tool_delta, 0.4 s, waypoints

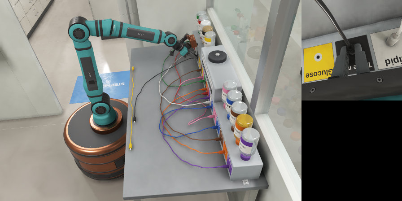R 186 972 1449, 73 69 2, -2 0 100, 13. Camera 1031, -8 68 73, 99 11 0

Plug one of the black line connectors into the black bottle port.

R500500500500500500515
